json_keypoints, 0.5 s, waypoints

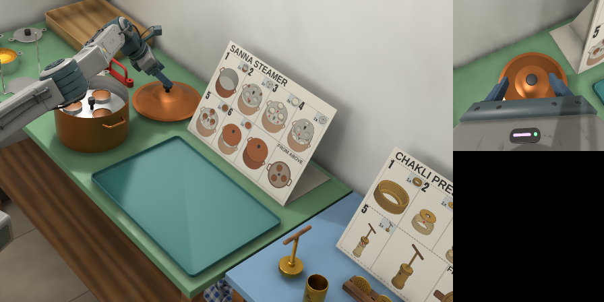R 863 -111 104, 49 -41 -77, -65 -76 -1, 86. Camera -628 -1066 1271, 70 33 -64, 49 -87 8
{"arm": {"points": [804.7, -62.1, 196.8, 897.7, -71.1, 104.7, 828.8, -151.8, 104.1]}}

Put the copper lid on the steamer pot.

{"arm": {"points": [806.3, -70.2, 176.6, 900.3, -79.2, 85.5, 831.6, -160.1, 84.5]}}
